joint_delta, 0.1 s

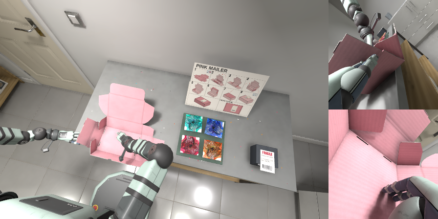R joints 87 18 37 96 -2 14 -84, 431 -20 812, 0 2 -100, 47 88 2, 81, tips 13 -10 103, 18 87 105, 2 93 104, -10 91 102. L joints 86 52 13 91 -42 -27 -114, 368 248 826, 10 -34 -93, -27 89 -36, 25, tips 47 -87 62, 22 -120 82, 5 -129 86, -15 -122 82. Torso joints 831. Base. Camera 290 -317 1819, 38 10 -92, 25 -97 0

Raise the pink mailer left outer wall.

R496494499492511494506500t500500500i500501499m501496502r500500500 L506432520434521435529501t500499500i500500499m498499500r500500500
